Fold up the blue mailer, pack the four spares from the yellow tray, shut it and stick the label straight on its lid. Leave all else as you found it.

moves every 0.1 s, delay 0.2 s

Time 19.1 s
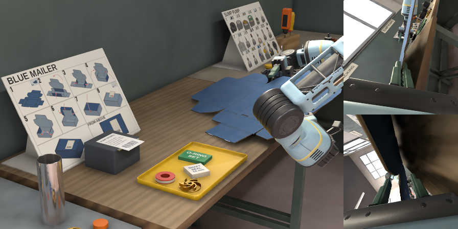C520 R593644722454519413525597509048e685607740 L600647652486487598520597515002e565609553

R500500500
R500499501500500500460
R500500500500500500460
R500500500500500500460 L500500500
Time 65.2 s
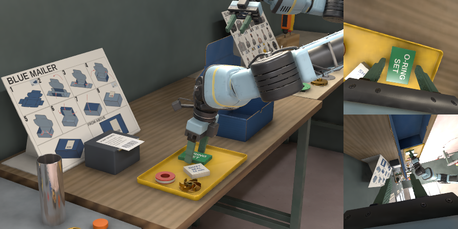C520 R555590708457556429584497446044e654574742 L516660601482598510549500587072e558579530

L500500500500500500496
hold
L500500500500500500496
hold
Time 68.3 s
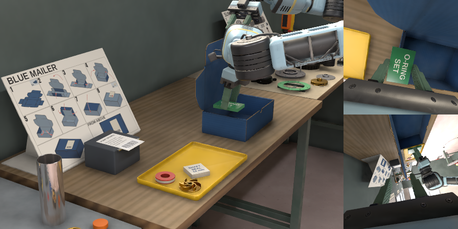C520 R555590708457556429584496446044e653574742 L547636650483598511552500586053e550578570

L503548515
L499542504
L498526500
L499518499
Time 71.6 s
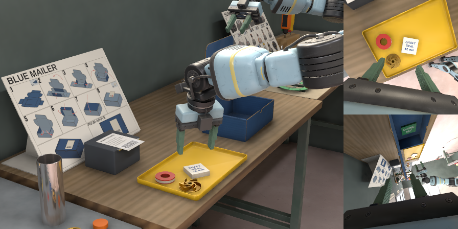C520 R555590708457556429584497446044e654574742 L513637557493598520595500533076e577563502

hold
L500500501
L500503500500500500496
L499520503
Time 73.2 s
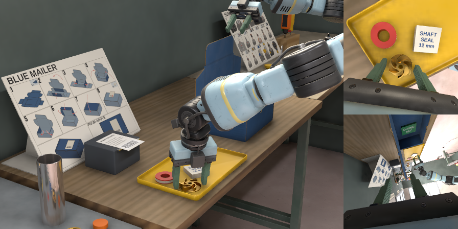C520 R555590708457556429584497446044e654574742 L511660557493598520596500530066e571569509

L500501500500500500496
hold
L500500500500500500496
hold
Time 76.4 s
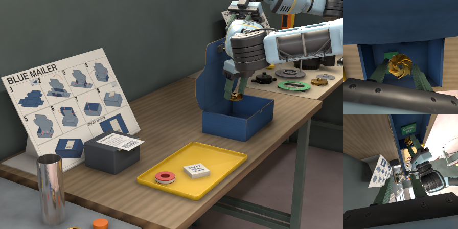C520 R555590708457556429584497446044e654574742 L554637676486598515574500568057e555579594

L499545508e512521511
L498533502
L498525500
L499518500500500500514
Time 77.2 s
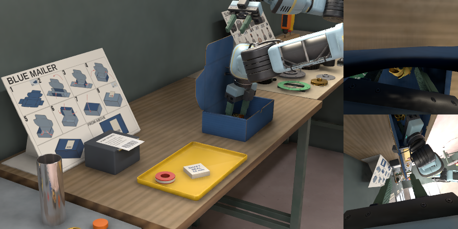C520 R555590708457556429584497446044e654574742 L555660685486598515573500569071e562590601

hold
hold
L502473499
L503447496500500500511
L498440486e481469482
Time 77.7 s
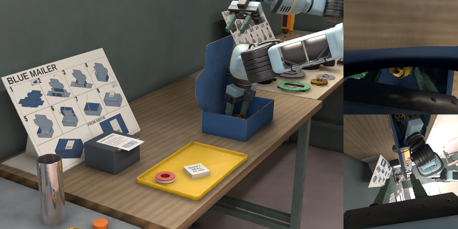C520 R554590708457556429584496446044e654574742 L555657685486598515573500569071e561588601

L493452471499501500500
L486469456500502500500
L481487446500502500500
L478497440499502500500
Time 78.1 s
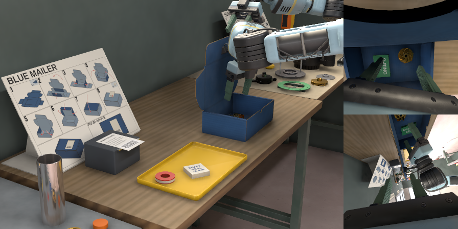C520 R555590708457556429584497446044e654574742 L553636674486598516574500568082e552578588

L478498440499503500500e493493440
L478499440500503500500e498491439
L478499441500503500500e503492440
L478500440500503499500e508492441
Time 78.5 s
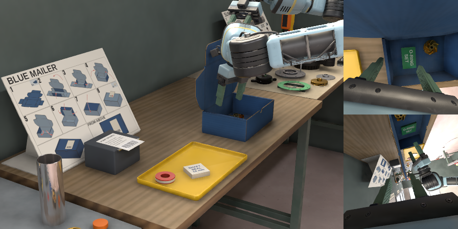C520 R555590708457556429584497446044e654574742 L543635648486598517576500565082e549576562

L479501440499504499500
L480501441499505500500
L480503440500507500500
L481503440500507500500
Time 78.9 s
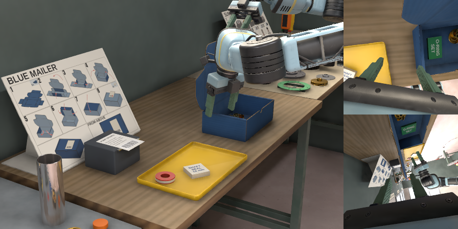C520 R555590708457556429584497446044e654574742 L534635621487598517580500560082e554572537

L481503440500507500500
L480503440500508500500
L480503439499508500500
L481503440499508501500
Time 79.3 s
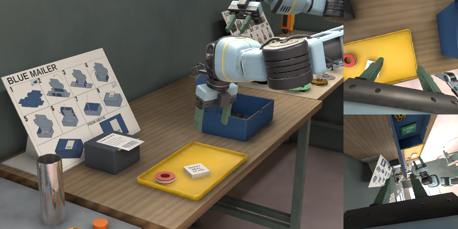C520 R555590708457556429584497446044e654574742 L525636595490598519586499550082e564569517

L483503445500507501500
L489501465500505500500
hold
L499500500
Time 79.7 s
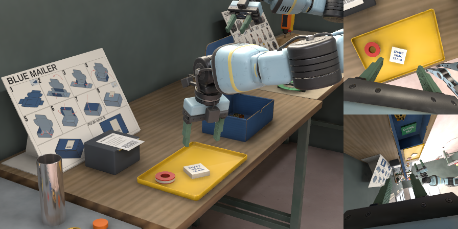C520 R555590708457556429584497446044e654574742 L519637573491598520591500542082e573565506

hold
L500504501
L498520504
L496538508e488509513
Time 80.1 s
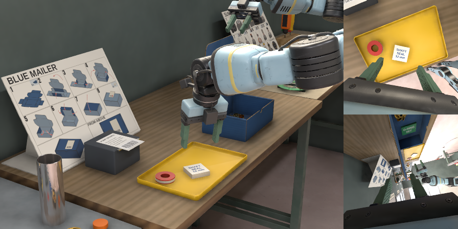C520 R555590708457556429584497446044e654574742 L518638573491598519591500541082e573565507

L496544510500501500500
L496539509
L498528506
L499518504
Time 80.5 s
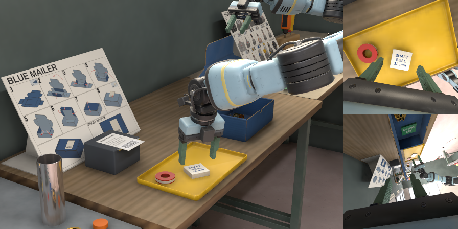C520 R554590708457556429584497446044e654574742 L516655577492598519592500540082e568570513

L499509502
hold
hold
L500500500500500500496
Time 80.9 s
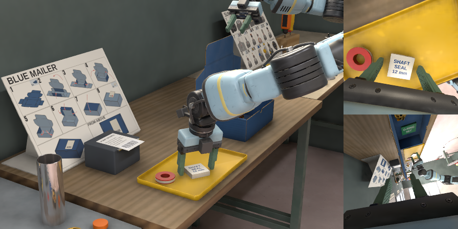C520 R555590708457556429584497446044e654574742 L516660578491598519591500540082e566572515

hold
L500500500500500500496
hold
L500500500500500500496
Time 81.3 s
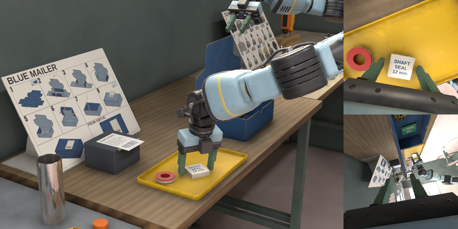C520 R555590708457556429584497446044e654574742 L516660578491598519591500540075e566572515

hold
L500500500500500500496
hold
L500500500500500500496
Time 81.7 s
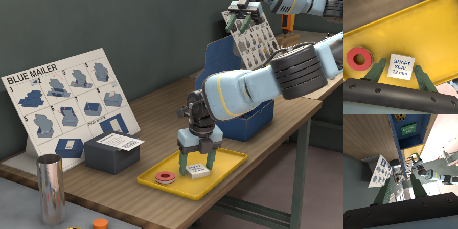C520 R555590708457556429584497446044e654574742 L516660578491598519591500540067e566572515

hold
L500500500500500500496
hold
L500500500500500500496
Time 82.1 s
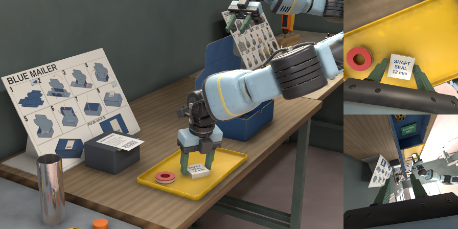C520 R555590708457556429584497446044e654574742 L516660578491598519591500540059e566572515

hold
L500500500500500500496
hold
L500500500500500500496
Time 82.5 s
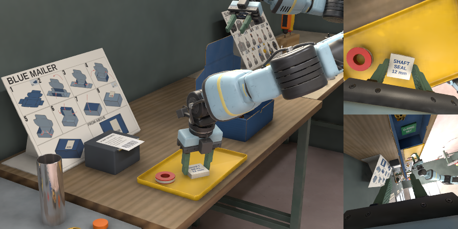C520 R555590708457556429584497446044e654574742 L516660578491598519592500540054e566572515

L500501500
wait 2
L503476499
L507452500
L510446511500496500500
L515456526500492500500
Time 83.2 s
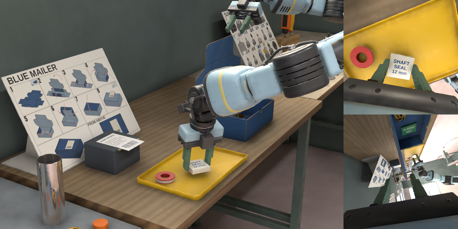C520 R554590708457556429584496446044e653574742 L517650578491598519591500540054e569569512

L516473542500489500500
L517487553500486499500e479504527
L518495557500485499500e475506535
L518496557500485500500
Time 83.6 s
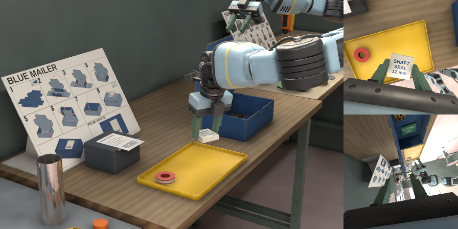C520 R555590708457556429584496446044e654574742 L524637594489598518584500555054e564568517

L519497556500485500500
L520496556501485500500
L523497555501487500500
L526499554500489500500e485507551
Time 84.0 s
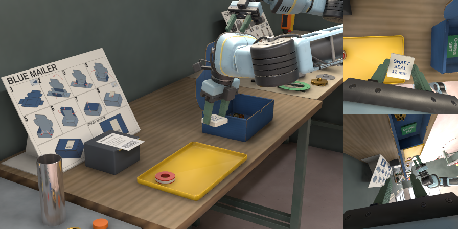C520 R555590708457556429584497446044e653574742 L533635619485598515569500572054e554572535

L530500551500492500500e489506552
L533500549500495500500e493507551
L535501549500496500500e496508552
L535501548501496500500e500508553
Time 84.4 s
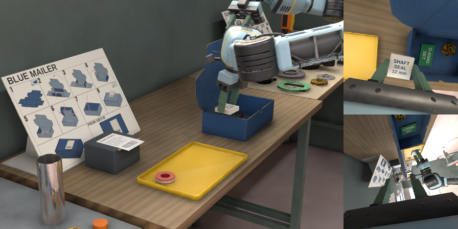C520 R555590708457556429584497446044e654574742 L545635641483598513560500580054e550576558

L535500548501496500500e504507554
L536502548500497499500e508507555
L534508547500497500500e513509554
L530518543500497500500e517513548
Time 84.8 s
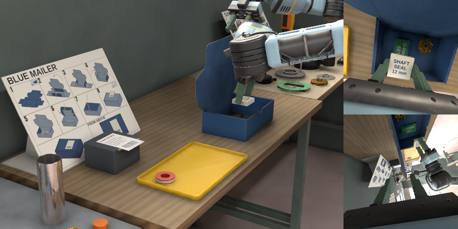C520 R555590708457556429584497446044e653574742 L561635662483598512555500583054e551579581

L518535530e516519532
L507548515501499500500e513524515
L500543505
L498528501
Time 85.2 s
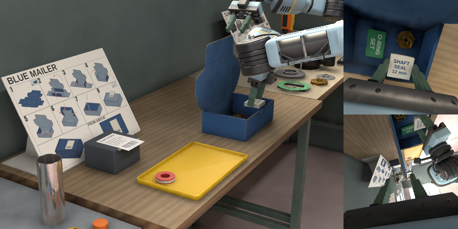C520 R555590708457556429584496446044e654574742 L570649676482598511552500585054e558587596

L498520500
L499517500500500500514
L499511500
hold
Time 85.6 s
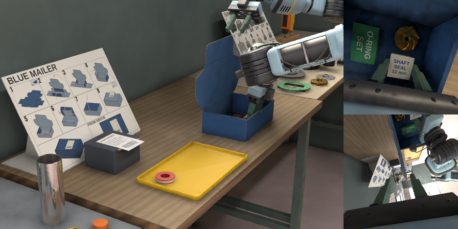C520 R555590708457556429584497446044e654574742 L569660677482598511552500585062e560592597

hold
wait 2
L502475499
L502450496500500500512e488475496
L496442489500501500500e484469489
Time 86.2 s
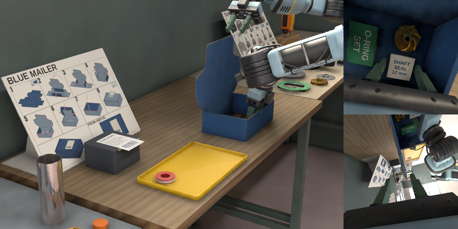C520 R555590708457556429584496446044e654574742 L569660676482598511552500585068e560591596

L490451479499503500500
L479469467499504500500
L469486458500505500500
L465496453500506499500e488491444
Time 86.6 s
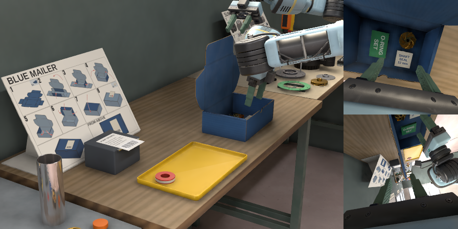C520 R555590708457556429584496446044e654574742 L566637670482598512555500584080e553580587

L464498452500507500500e493490444
L465499452500507500500e497491445
L465500452500507500500e501492447
L465500452499507500500e505492450
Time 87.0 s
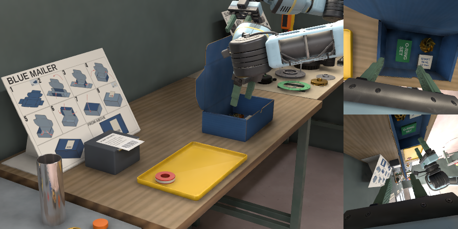C520 R555589708457556429584497446044e654574742 L551635649483598514563500578080e549576563

L465499452500507500500e508491451
L467501452500509500500e511492454
L468502451499512500500e513493457
L467501450500514501500e515491460
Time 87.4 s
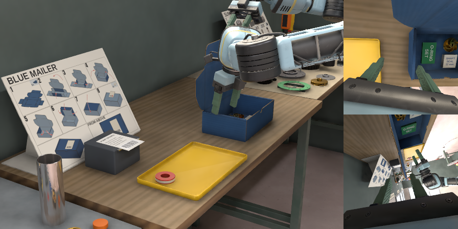C520 R555590708457556429584497446044e654574742 L536635628485598515571499571080e552573541

L468503450500515500500
L469502450500515500500
L469502451500515500500
L469503450499515501500
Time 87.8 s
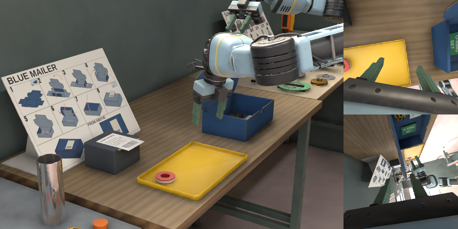C520 R555590708457556429584497446044e654574742 L522636607489598518584499554080e559569525

L469502450499515501500
L468502449500515500500
L469503450500515500500
L469503451500515500500
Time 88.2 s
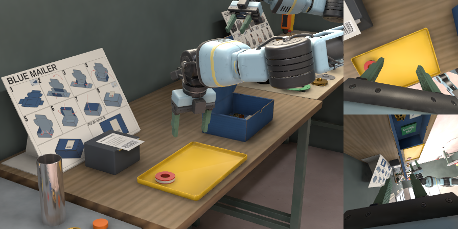C520 R555590708457556429584497446044e654574742 L508637585493598520594500534080e564568517

L471502454500514501500e498498501
L482501471500509501500
L494500490
L500499500499501500500
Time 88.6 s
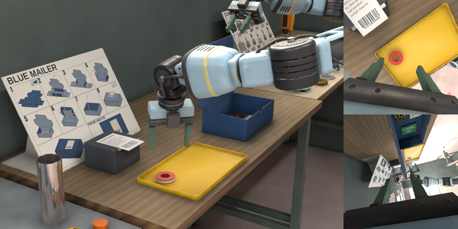C520 R554590708457556429584496446044e654574742 L496638564497598522599500515080e564568517

hold
hold
L499520504
L499540508
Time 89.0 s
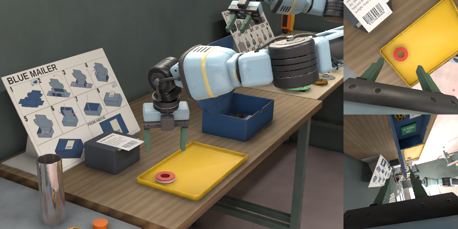C520 R555590708457556429584497446044e654574742 L495638564498598521599500513080e564568517

L499546509
L499539508
L500529506
L500518504
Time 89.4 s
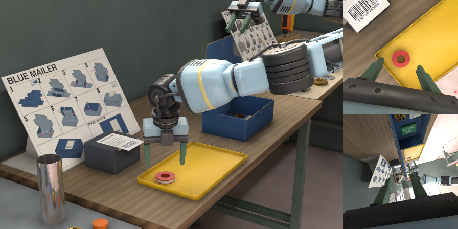C520 R554590708457556429584496446044e654574742 L495653567498598521599500513080e561575523

L500508502
L500503500
hold
L500500500500500500496
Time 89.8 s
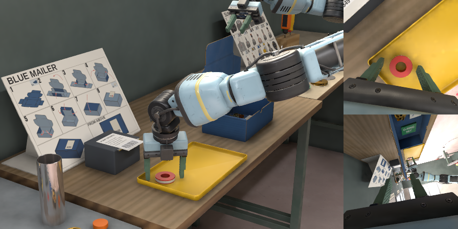C520 R555590708457556429584497446044e654574742 L495660568497598521599500513080e561577525

hold
L500500501500500500496
L500500501500500500496
L500500500500500500496
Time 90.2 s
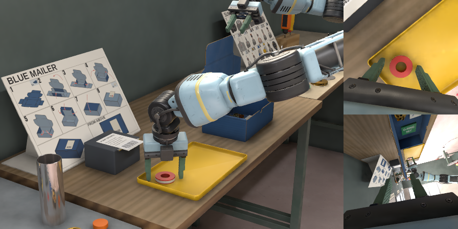C520 R555590708457556429584497446044e654574742 L495660568497598521599500513074e560577525

L500500500500500500496
L500500500500500500496
L500500500500500500496
L500500500500500500496
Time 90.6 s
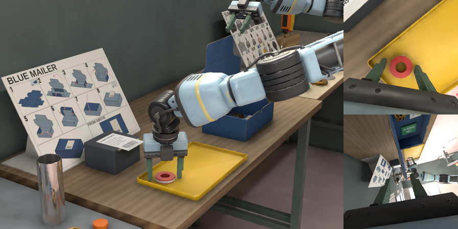C520 R555590708457556429584497446044e654574742 L495660568497598521599500513066e560577525

L500500500500500500496
L500500500500500500496
L500500500500500500496
L500500500500500500496
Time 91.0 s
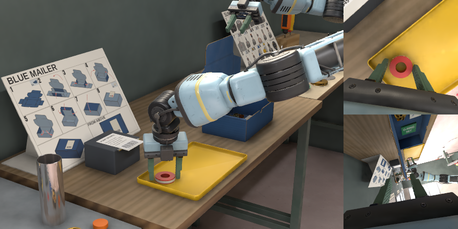C520 R555590708457556429584497446044e654574742 L495660568497598521599500513058e560577525

L500500500500500500496
L500500500500500500496
hold
L500500500500500500496
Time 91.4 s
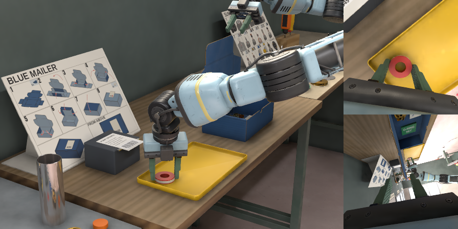C520 R555590708457556429584497446044e654574742 L495660568497598521599500513052e560577525

hold
L500501500
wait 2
L503475499
L507450500500499500500
L514445510500495501500e509474479
L523458525500491500500
L528475539500487499500
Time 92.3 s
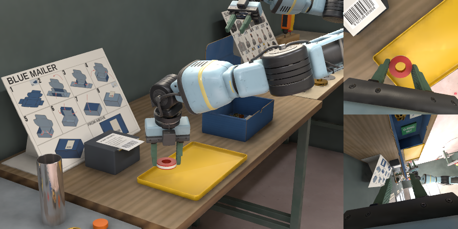C520 R555589708457556429584497446044e653574742 L498644570496598521599501516052e563570518

L531489549500484499500
L532496552500483500500
L532497553501482500500
L533497553501482499500e487502521
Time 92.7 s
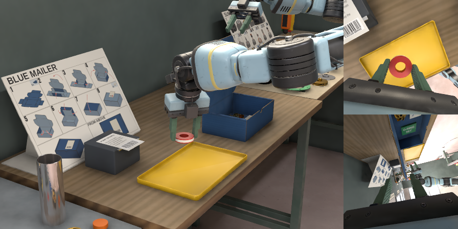C520 R554590708457556429584496446044e653574742 L511637589492598519593501537052e563568519

L533497553500482499500
L532497552500482500500
L533498552500483500500
L532498552501484499500
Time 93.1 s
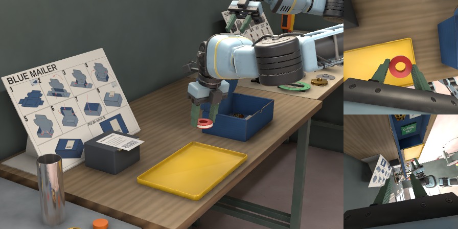C520 R555590708457556429584496446044e654574742 L526636612487598516579501561052e556571530

L531498553501485499500e485506548
L530500554500487500500e487505553
L528501554500489500500e491507556
L528503554500490500500e496510558
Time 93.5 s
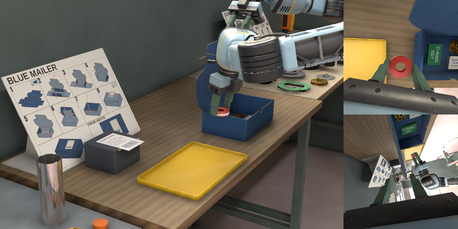C520 R555590708457556429584496446044e653574742 L539635635484598514564500577052e550574551

L526508553500492500500e501511557
L520524543501494500500e506516547
L511540529501495500500e509522533
L504542515
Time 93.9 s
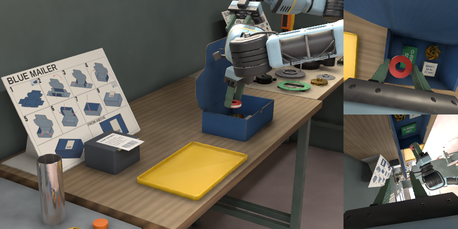C520 R555589708457556429584497446044e654574742 L550640657482598511554500584052e550579575

L500535505
L498525501500500500500
L499519500500500500514
L499511500
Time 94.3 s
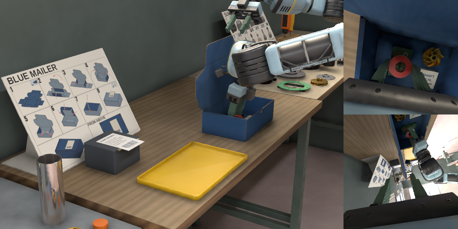C520 R554590708457556429584497446044e654574742 L551655661482598511552500585052e553587580

hold
hold
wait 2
L502476498
L503453496500501500477e490476492
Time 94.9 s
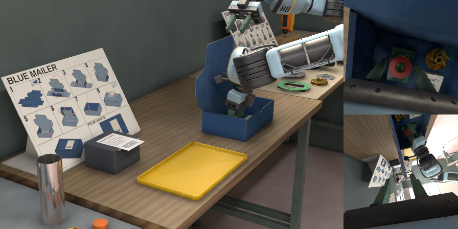C520 R555590708457556429584497446044e654574742 L550658661482598511552500585066e554588580

L498445492503507501500e489471482
L492450486506514501500e490474468
L481458479510524502500
L474469474513532503500
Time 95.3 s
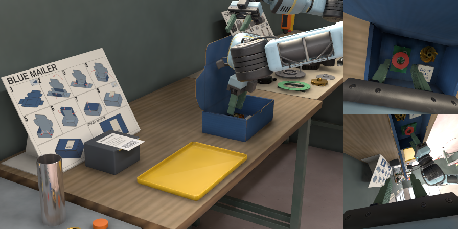C520 R555590708457556429584497446044e654574742 L550639659482597516559498581043e550578572

L473474474514533503500e504485439
L476477476513531503500e507486449
L477478477513530503500e509490457
L478481478512529503500
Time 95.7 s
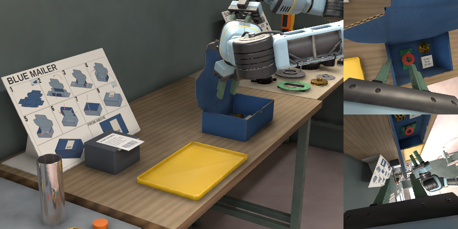C520 R554589708457556429584497446044e654574742 L540626648491591540588489547043e551571547

L478481478512528503500
L479483485512528503500
L478485493512528503500e502515502
L478488501512528503500e498524518
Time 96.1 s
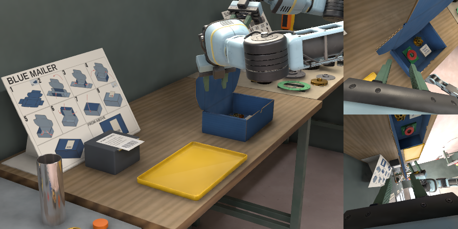C520 R555590708457556429584497446044e654574742 L531617638508582556599488504043e554571536

L478494511511527503500e494522533
L478498519510526503500
L482499521509522503500
L490498513506512502500
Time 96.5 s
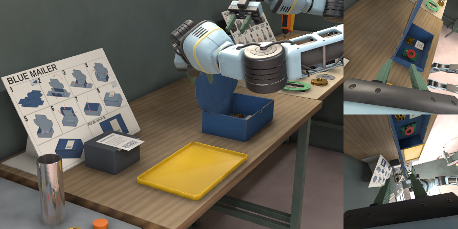C520 R555590708457556429584497446044e654574742 L521613641530573562592495462043e552579549

hold
L499500499500500501500
hold
L500501500
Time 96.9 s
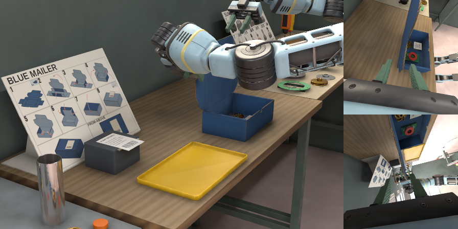C520 R555590708457556429584497446044e654574742 L517612645538569562585499448043e551579556

R500503498 L502504503
R500510488500498499500 L508512510
R498517480499498499500 L514521518
R492520475 L515525522
